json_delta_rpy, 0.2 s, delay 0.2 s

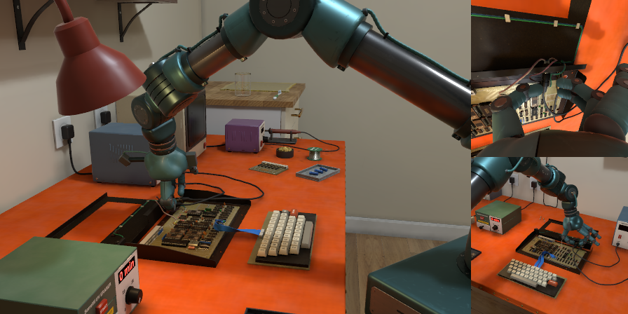R 648 309 30, 21 -24 -95, 75 -58 31, 22, tips 0 -20 128, 35 102 129, 12 18 131, -12 21 132, -35 102 129. Camera -307 740 429, 81 -51 -27, -53 -85 0

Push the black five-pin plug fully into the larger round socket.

{"arm": {"position": {"x": 0.2, "y": 0.1, "z": 6.8}}}
